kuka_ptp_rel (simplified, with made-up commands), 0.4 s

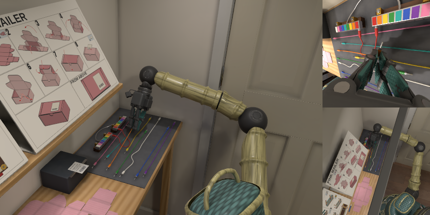R joints 141 45 54 80 -28 -94 25, 729 -272 54, -15 48 -86, 6 -87 -49, 6. Torso joints 98. Base. Camera -118 454 763, 60 -64 -48, -70 -71 6

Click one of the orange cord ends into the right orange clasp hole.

PTP_REL {A1 -9.00, A2 -3.81, A3 4.96, A4 -10.47, A5 5.56, A6 -12.17, A7 -19.90}
GRIP(0.2)
SET_torso({t1 -1.1})
